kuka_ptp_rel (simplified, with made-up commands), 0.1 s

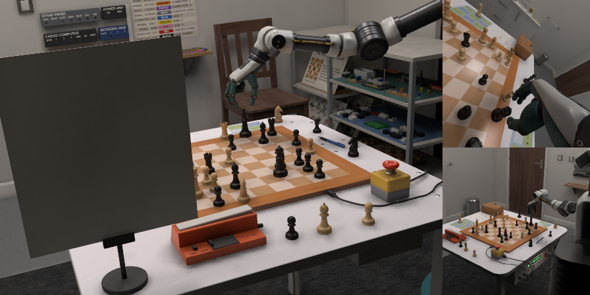R joints 46 47 49 35 -64 -2, 525 -678 130, 0 0 -100, 89 -47 -1, 37, tips 14 21 124, 23 73 125, 6 73 125, -10 40 66, -21 39 59. Torso joints 306. Base. Camera 1660 635 591, -58 -74 -33, -77 63 -7

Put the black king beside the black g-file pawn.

PTP_REL {A1 0.15, A2 -0.50, A3 -1.42, A4 -0.16, A5 1.22, A6 -0.62}
